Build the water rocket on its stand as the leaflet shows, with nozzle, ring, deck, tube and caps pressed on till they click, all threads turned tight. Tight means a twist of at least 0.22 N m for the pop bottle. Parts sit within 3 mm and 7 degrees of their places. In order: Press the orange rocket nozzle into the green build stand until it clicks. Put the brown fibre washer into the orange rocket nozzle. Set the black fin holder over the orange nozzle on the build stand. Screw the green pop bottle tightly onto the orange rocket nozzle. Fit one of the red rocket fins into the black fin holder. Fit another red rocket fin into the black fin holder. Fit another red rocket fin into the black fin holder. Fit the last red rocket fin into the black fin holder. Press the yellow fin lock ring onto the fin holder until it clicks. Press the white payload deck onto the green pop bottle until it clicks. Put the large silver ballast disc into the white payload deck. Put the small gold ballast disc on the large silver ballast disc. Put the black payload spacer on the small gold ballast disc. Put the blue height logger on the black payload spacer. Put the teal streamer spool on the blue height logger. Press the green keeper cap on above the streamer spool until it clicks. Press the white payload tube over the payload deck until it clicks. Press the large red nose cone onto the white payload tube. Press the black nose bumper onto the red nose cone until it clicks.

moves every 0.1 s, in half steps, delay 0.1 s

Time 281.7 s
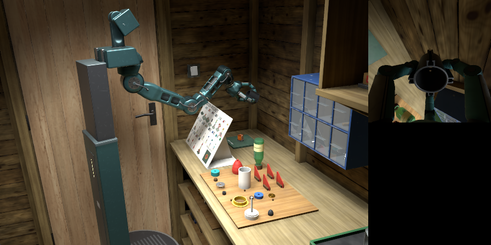C519 R593627730584553509547435440057t500465652i534519652m468519652e502624696

Ri478488492m522491493 B523501520
R496494494i478488492m522491493 B513501509
Ri478488492m522491493
Ri478488492m522492493
Ri478488492m522492493
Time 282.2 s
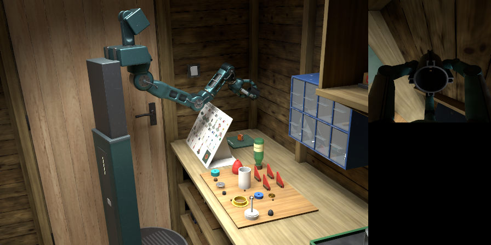C519 R597627748584553514551435443057t500465652i534519652m468519652e509624707

Ri478488492m522492493
Ri478488492m522492493
Ri478488492m522492493
Ri478488492m522492493
Ri478488492m522492493
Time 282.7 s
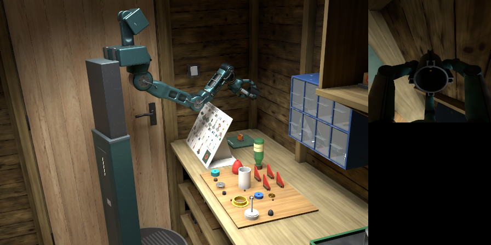C519 R596627748584553515551435443057t500465652i534519652m468519652e509624707

R498498498i478488492m522492493
Ri478488492m522492493
R502508500502504504500i478488492m522492493 B500500500
R504526496507514513500i478488492m522492493
R505548492516528523500i478488492m522492493
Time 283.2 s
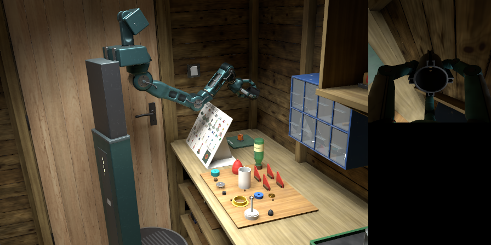C519 R596627747583554514551436442057t500465652i534519652m468519652e509624707

R501576488523544536500i478488492m522492493
R493598487528556546500i478488492m522492493
R483608489530562555500i478488492m522492493
R471610492530564557500i478488492m522492493
R460606495530566557500i478488492m522492493
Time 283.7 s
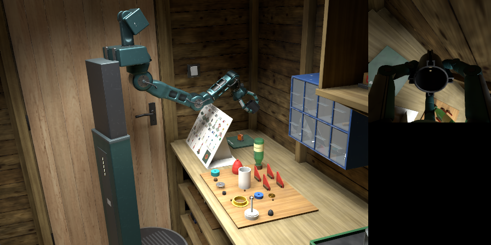C519 R594650744560580496536469412057t500465652i534519652m468519652e510623706

R452598500528566556500i478488492m522492493
R448582504524562554500i478488492m522492493
R451566506518552546500i478488492m522492493
R465546507513538533500i478488492m522492493
R477526506508524521500i478488492m522492493
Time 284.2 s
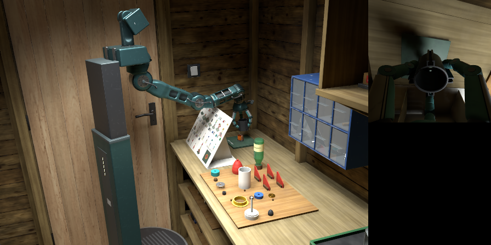C519 R580675744510599497486498401057t500465652i534519652m468519652e511622705

R490508503503512510500i478488492m522492493
Ri478488492m522492493
R500498500i478488492m522493493
Ri478488492m522493493
R500502500500500498500i478488492m522493493
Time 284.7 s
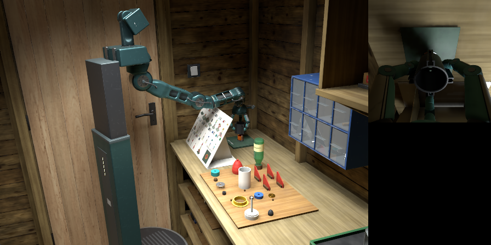C519 R577679745499600500474500403057t500465652i534519652m468519652e511621704

R502510500i478488492m522493493
R500516502500502498500i478488492m522493493
R500514502i478488492m522493493
R500514500i478488492m522493493
R500512500i478488492m522493493
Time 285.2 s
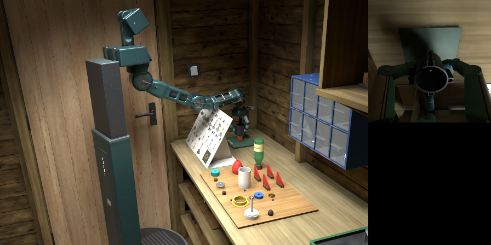C519 R577682745501600500474500404057t500465652i534519652m468519652e511623704

R500510498i478488492m522493493
Ri478488492m522493493
Ri478488492m522493493
R500504500i478488492m522493493
Ri478488492m522493493
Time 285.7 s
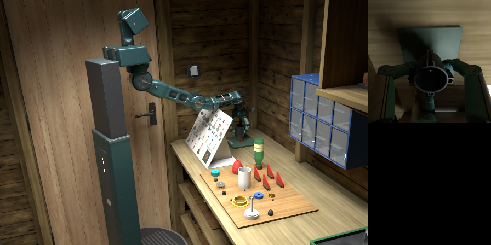C519 R577684745501600500474500404057t500465652i533519652m468519652e511623704

Ri478488492m522493493
Rt500510497i486493496m514496497
R500504500t500502500i497499500m502499500
Rt500499500i501500500m499500500
Rt500499500i501501500m499500500
R500504500t500498500i501501500m499501500
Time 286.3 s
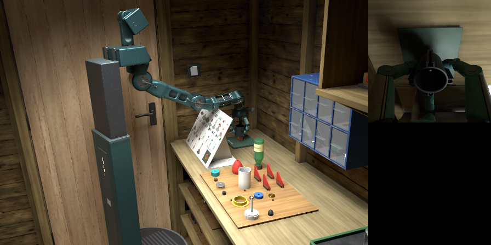C519 R577684745501600500474500404061t500463653i535520652m466520653e511622704

Rt500498500i502501500m499501500
Rt500492500i506503500m495503500
Ri505503500
Ri502501500m497502500
R500488500t500497500i502501500m497501500
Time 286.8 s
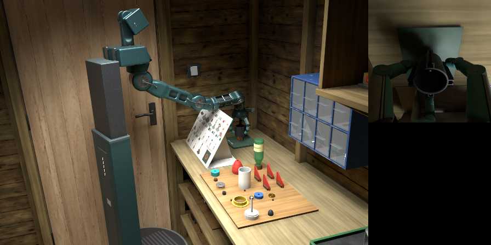C519 R577684745501600500474500404073t500456653i540523652m461522652e511622704

R500466500t500497500m497501500
R500448498
R500438498
R507442483500504500500
R519454457500508500500
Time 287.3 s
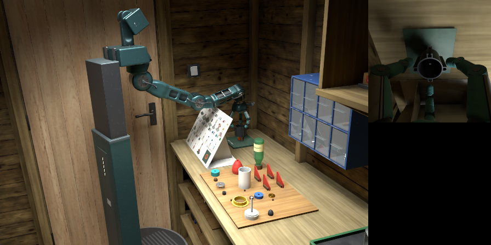C519 R578672745501600500473500404078t500453653i541524652m459524652e511622704

R530464426500514500500
R539468395500518500500
R540472377502520502500
R536472372502522502500
R528474370500522500500
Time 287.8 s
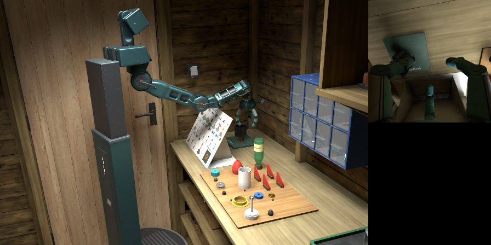C519 R587663719501600501458501409078t500453653i541524652m459524652e515621693

R521476369498522500500
R515476369498522502500
R509474368500522502500
R503472368500522500500
R495474367498522500500
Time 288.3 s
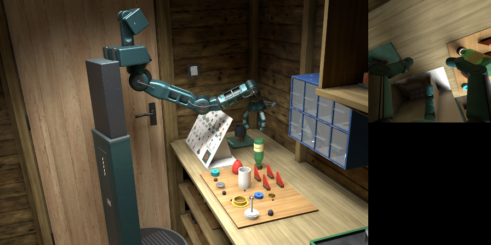C519 R591656683500600501440501420078t500453653i541524652m459524652e518619674

R488478375498520500500
R485480384498520500500
R485492409500516502500
R489510443500510502500
R492516471
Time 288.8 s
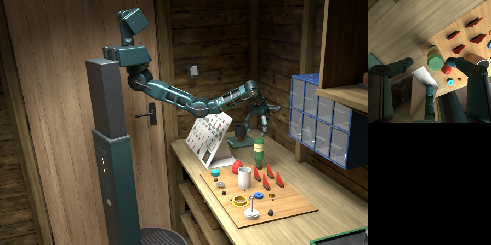C519 R588652652500600501427500432078t500453653i541524652m459524652e516618657

R497508492498502500500
hold
hold
hold
R500522500t500505500i496498500m504498500
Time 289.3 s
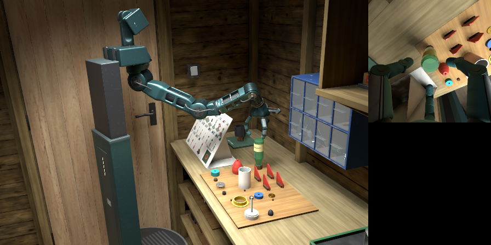C519 R587653650500600500426500433078t500453653i541524652m459524652e515619655

R500544500
R500558500t500505500i496498500m504497500
R500562500t500505500i496498500m504497500
R500552500t500505500i496498500m504497500
R500534500t500505500i496498500m504497500
